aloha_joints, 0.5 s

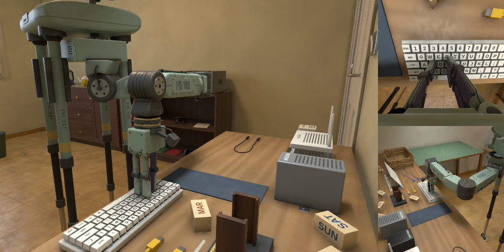R joints -46 92 86 113 -93 -90 92, 676 -98 774, 2 -5 -100, 35 -93 6, 26. Torso joints 567. Base. Camera 1181 -395 1061, -74 63 -23, 65 76 0
[-0.801, 1.599, 1.499, 1.980, -1.624, -1.568, 1.599, 0.22, 0.567, 0.000, 0.000, 0.000]

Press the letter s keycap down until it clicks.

[-0.801, 1.579, 1.522, 1.982, -1.598, -1.554, 1.599, 0.22, 0.566, 0.000, 0.000, 0.000]
